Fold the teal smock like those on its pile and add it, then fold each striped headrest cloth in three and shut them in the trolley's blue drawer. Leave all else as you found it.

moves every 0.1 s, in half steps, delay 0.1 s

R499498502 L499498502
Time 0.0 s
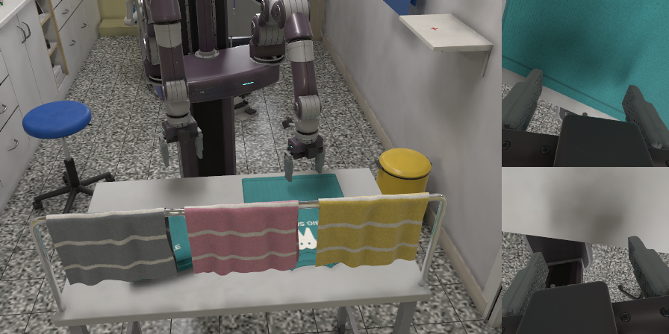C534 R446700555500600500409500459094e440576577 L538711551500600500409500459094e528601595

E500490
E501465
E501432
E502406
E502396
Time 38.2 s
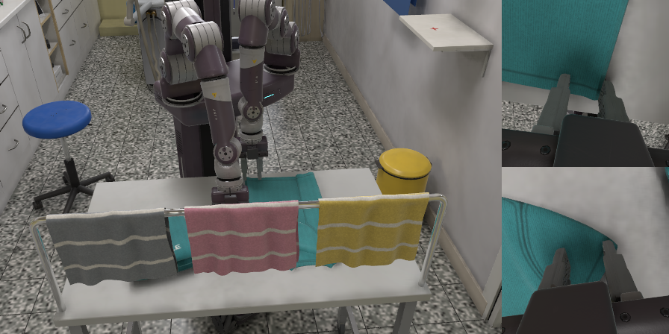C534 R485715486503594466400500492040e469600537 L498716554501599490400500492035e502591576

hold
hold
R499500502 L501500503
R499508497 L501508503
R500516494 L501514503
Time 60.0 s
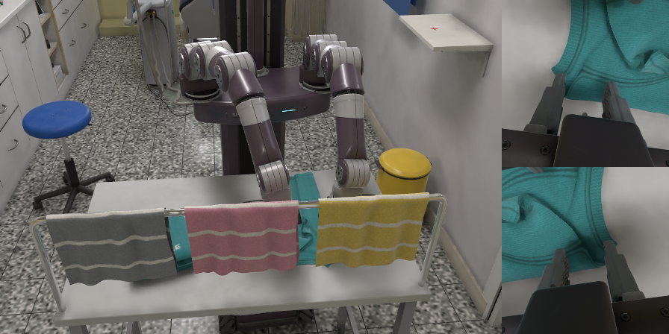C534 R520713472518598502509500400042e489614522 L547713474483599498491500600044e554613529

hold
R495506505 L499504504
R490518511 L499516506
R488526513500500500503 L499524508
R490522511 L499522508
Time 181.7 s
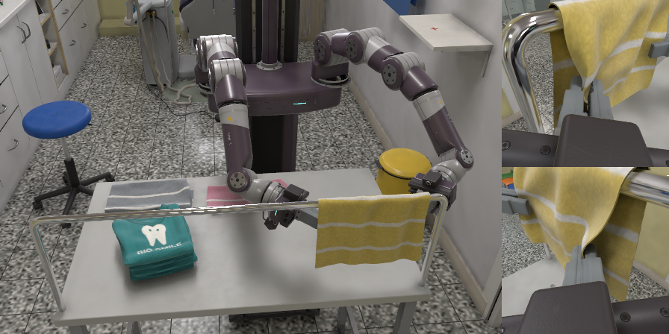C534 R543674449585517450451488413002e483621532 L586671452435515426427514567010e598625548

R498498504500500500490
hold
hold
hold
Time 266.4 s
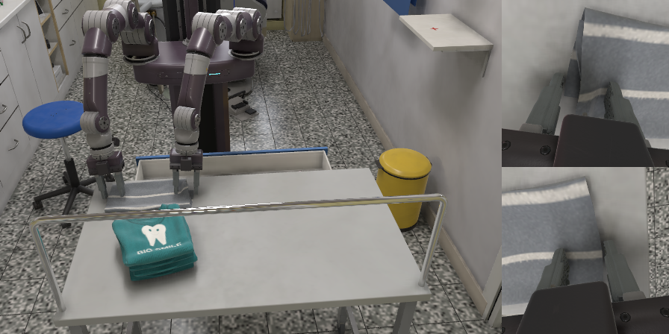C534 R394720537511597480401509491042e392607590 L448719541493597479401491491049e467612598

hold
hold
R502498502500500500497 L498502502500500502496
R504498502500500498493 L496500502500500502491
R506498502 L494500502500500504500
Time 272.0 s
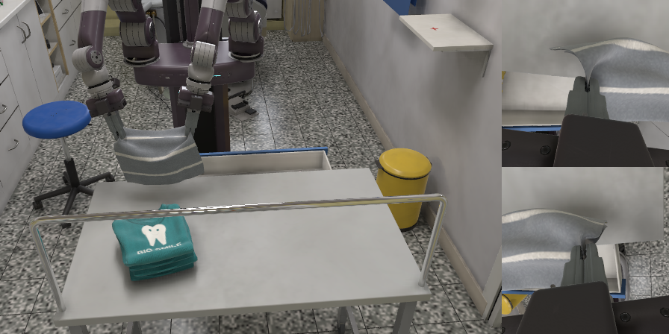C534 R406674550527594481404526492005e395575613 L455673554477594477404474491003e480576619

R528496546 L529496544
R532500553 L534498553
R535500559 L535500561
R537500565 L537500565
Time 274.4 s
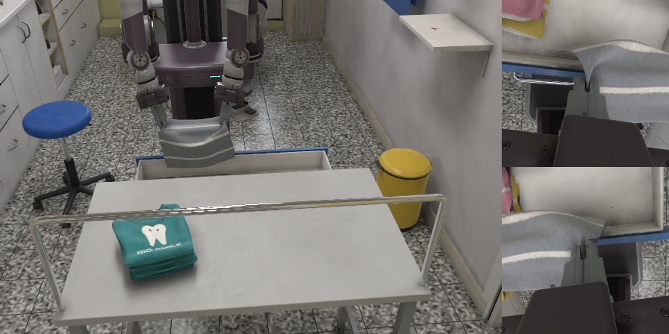C534 R426696599527595482404526492005e404577637 L474695603476594477404474492003e489575636

L500500502500500500500
L500498502
hold
hold
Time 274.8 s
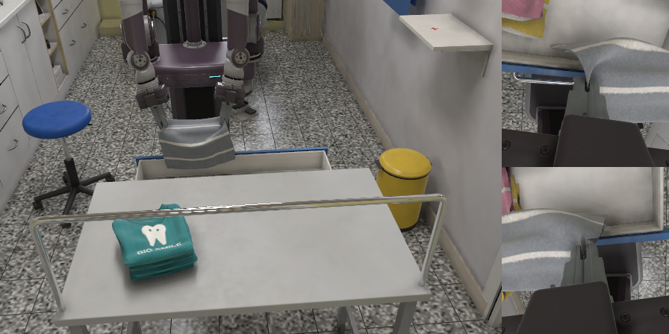C534 R426696599527595482404526492005e404577637 L474695603476594477404474492003e490575636

hold
hold
hold
hold
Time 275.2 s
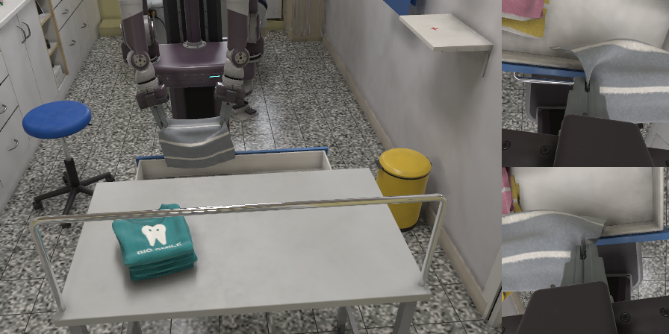C534 R426696598527595482404526492005e404577637 L474695603476594477404474492003e490575636

hold
hold
hold
hold
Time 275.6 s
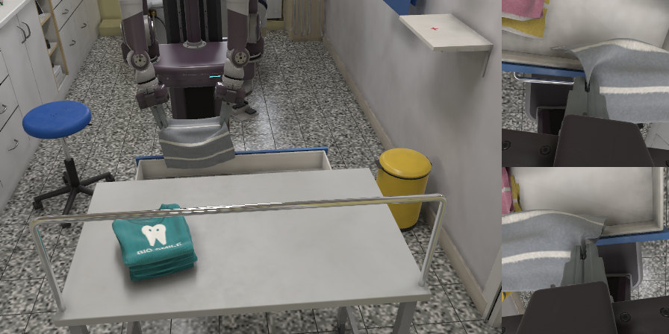C534 R426696598527595482404526492005e404577637 L474695603476594477404474492003e490575636

hold
hold
hold
hold
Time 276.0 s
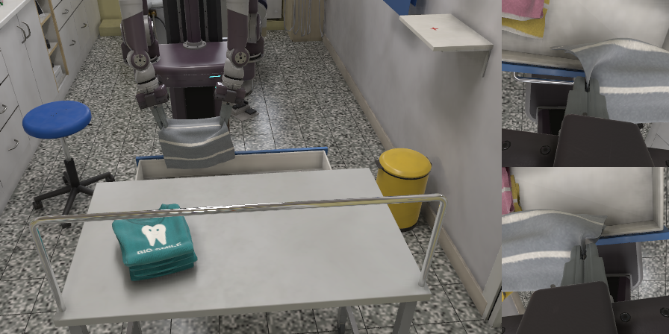C534 R426696598527595482404526492005e404577637 L474695603476594477404474492003e490575636

hold
hold
hold
R496512500 L496512498
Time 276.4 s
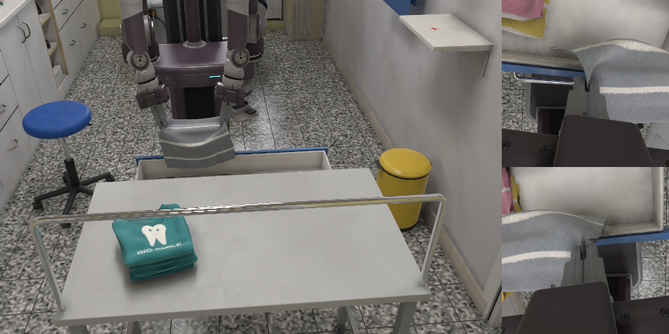C534 R426696598527595482404526492005e404577637 L474695603476594477404474492003e490575636

R492526497e499522486 L494526496e497512492
R490534495 L492534495
R493536493 L493536493
R495532492 L496530494
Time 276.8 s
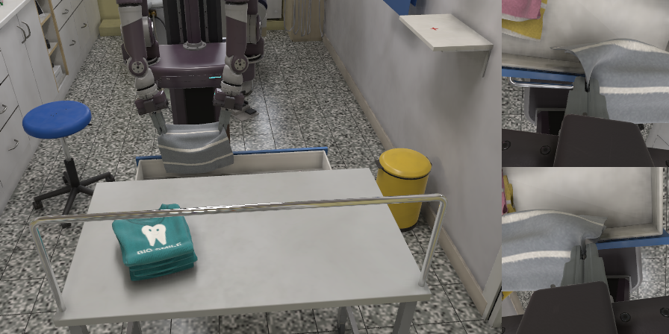C534 R424704597527595482404526492005e404584633 L472703601476594477404474492003e488581633

R499526492 L501526492
R501522490e504518476 L501522488
R499520486 L501522486
R499520484 L501520486
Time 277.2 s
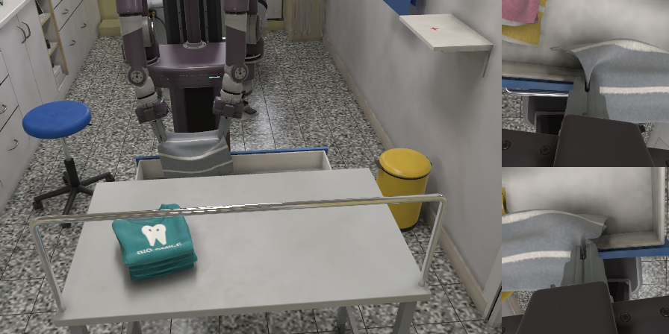C534 R424708595527595482404526492005e404588629 L472708599476594477404474492003e488587630

R501518484 L501518484
R501516484 L501516484
R501516482 L501516482
R502516480498500500500 L504514480
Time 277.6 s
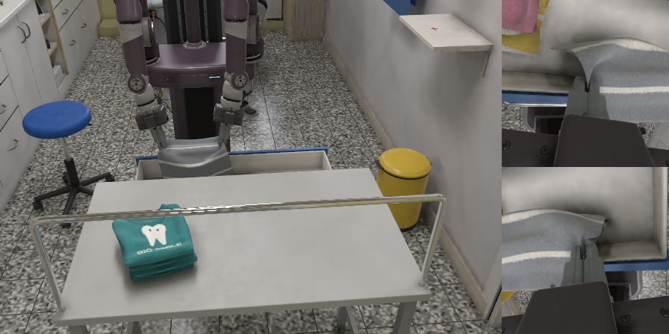C534 R424713591527595482404526492005e405593625 L472712595476594477404474492003e488591626

R502514478 L504514478498498500500
R502514480496502500500 L502514478496498500500
R502514480 L502514480
R501514482498500502500 L501516484498500498500
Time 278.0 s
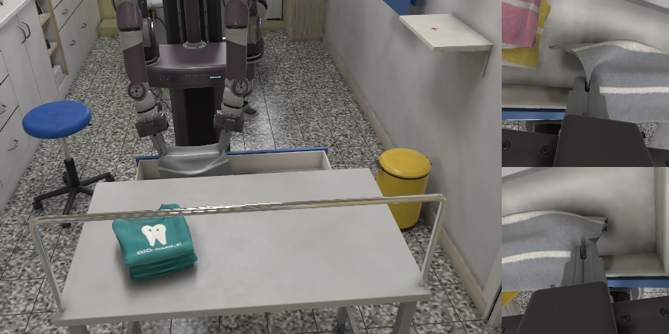C534 R425716586527594480404526492005e405597622 L473716590476594476404474491003e488595623

R501516482498500502500 L503518482
R502520480 L503520482498500498500
R501520482 L503520482
R501518484498500502500 L503518484
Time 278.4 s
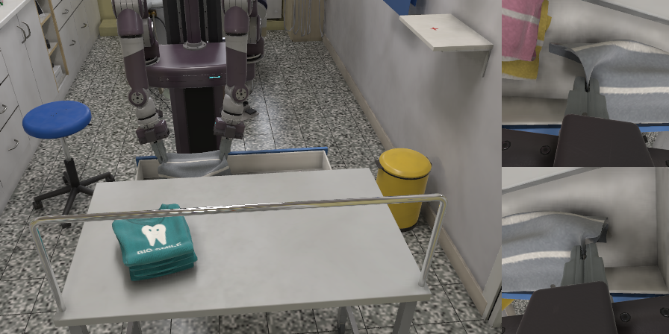C534 R425721582527594480404525492005e406601618 L473720586478594475404475492003e488600620

R503516486 L503516486498500498500
R503514488498502502500 L503514488
R501512492 L503512492
R500506496 L502506496
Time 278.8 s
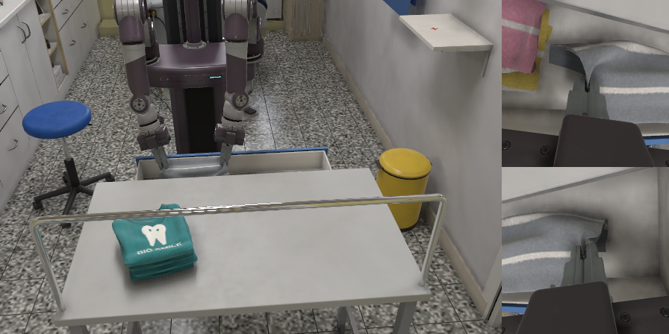C534 R426724579525594478403524492005e407605617 L474724583478594475403476492003e488604618

hold
L500498502
hold
hold
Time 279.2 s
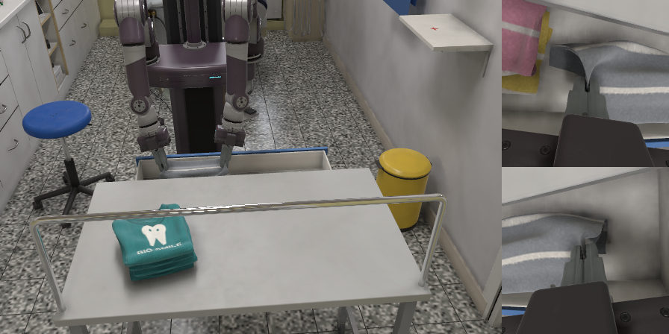C534 R426725579525594478403524492005e407606617 L474724583478594474403476492003e488604618

R500504500500502500500 L502504498498502500500
R502512500500504502500 L502512494496504498500
R502518500500506502500 L503518490
R502520498498506502500 L505520490498504498500
R502522498498504502500 L505522488496506500500
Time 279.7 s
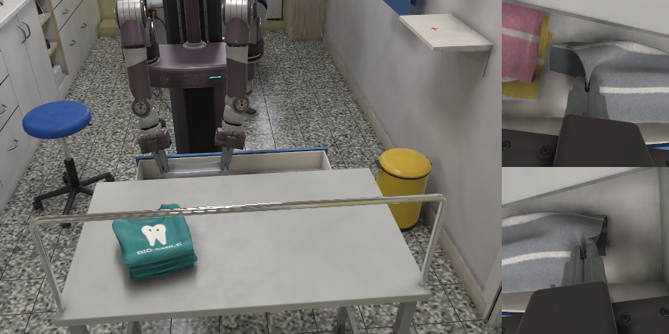C534 R426729578524594477403523495005e408609617 L475728581479594474403477495003e489608616

R504524498500504502500 L505524488
R504524500500506502500 L505524490498504498500
R502522498498506500500 L505522490498504498500
R502520500498504500500 L504520494498504498500
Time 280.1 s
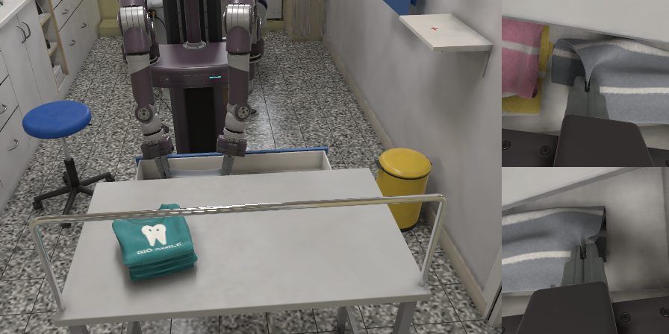C534 R427734577522595476403522499005e409615617 L476734578478594473403477499003e489614615

R502518502500504502500 L502520496
R504520502 L502520496498502498500
R504520500 L504520496498502498500
R502520500500502500500 L504520496498502500500
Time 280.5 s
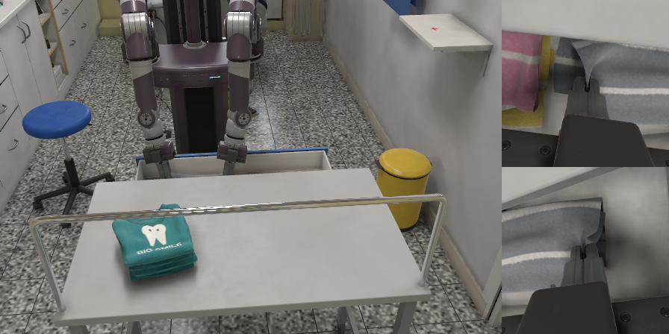C534 R428739577521595476402522500005e410619617 L476738577479594473402478501003e490619614

R502518502500504500500 L502520498498502500500
R504518502e506518496 L502516498498502498500e500512498
R504516500498502502500 L502514498498502498500
R502512500498502502500 L500512498
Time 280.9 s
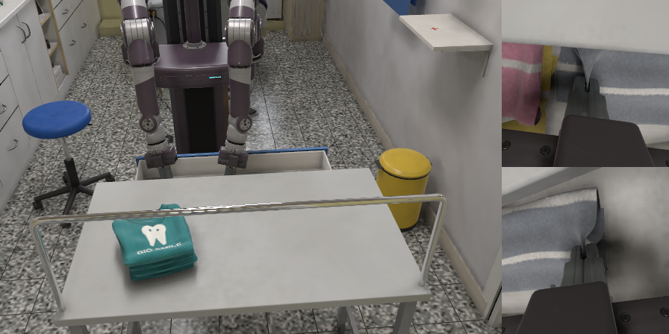C534 R429743577520595476402521502005e411624616 L477743576479594472402479502003e490623613

R502508502 L500510500498502500500
R500504502500502500500
L502502502
hold
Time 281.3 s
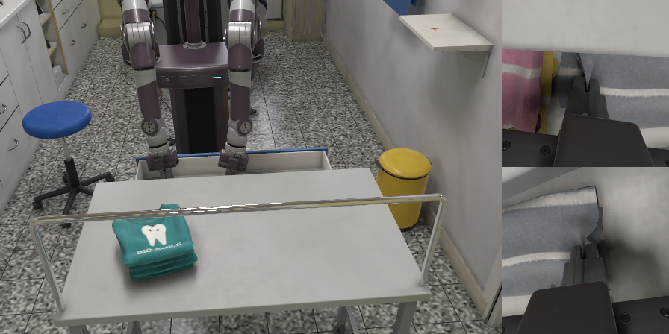C534 R429745577519595475402521503005e411625617 L477744576479593471402479503003e490624613

hold
hold
hold
R498498502500500500515 L500496502500500500514
R490492501 L506492500500500500512
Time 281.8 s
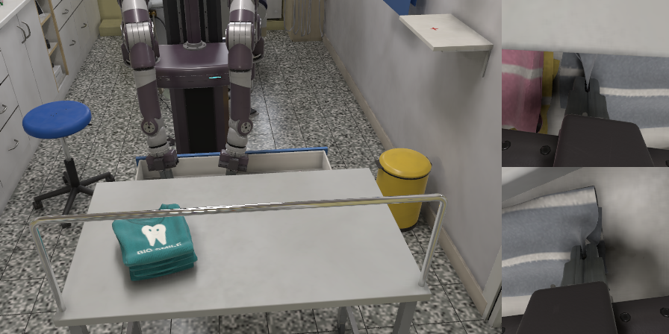C534 R428745577519595475402521503010e411625617 L477744576479593472402479503003e490624613

R482486503500500500520 L512488501500500500519
R480488502 L514488501
R484492503500500500510e493488487 L512492501500500498513
R490496503 L508494501
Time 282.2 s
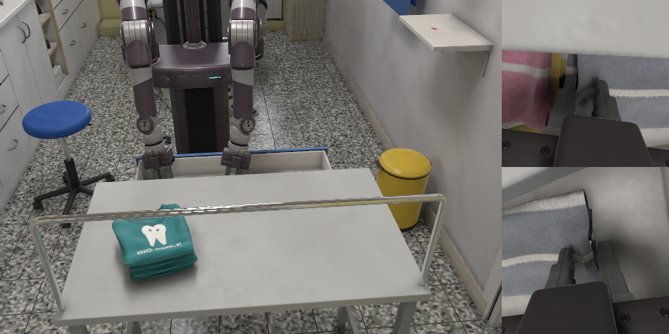C534 R425742578520595475402521503040e409622616 L480742576479594472402479503030e492622613

R492494501 L506494500500500500500
R496484504 L502484502
R500472506 L500472506
R499468510 L499466510
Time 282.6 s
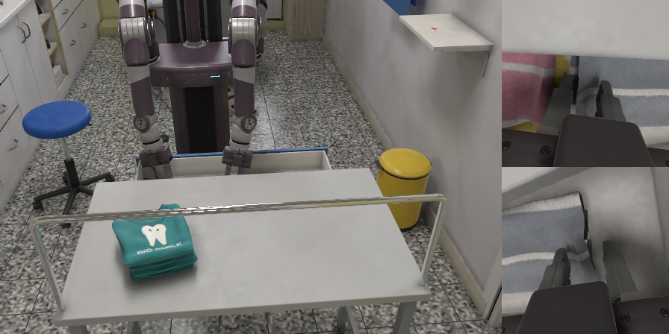C534 R424739578520595475402521503040e408619616 L480739576479594472402479503030e492619613

R499468508 L499468508
R500480504 L500480504
hold
R500498502
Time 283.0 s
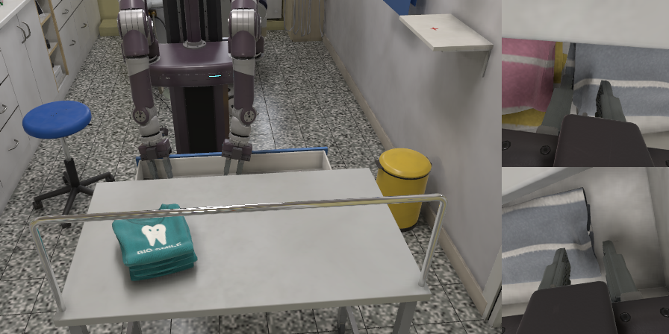C534 R424735579520595475402521503040e408615617 L480735577479594472402479503030e492615614

hold
hold
E498500
L500498502 E481498
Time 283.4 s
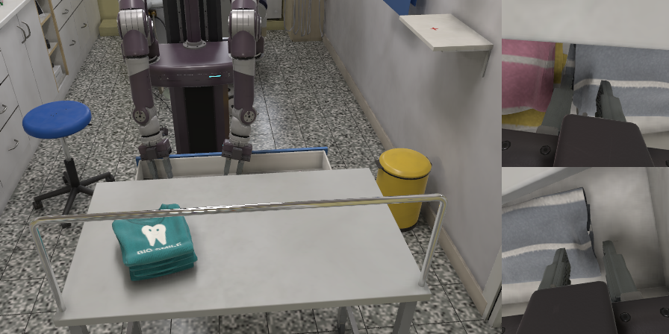C534 R424735579520595475402521503040e408615617 L480735577479594472402479503030e492615614

E455495
E431493
E424493
E441494
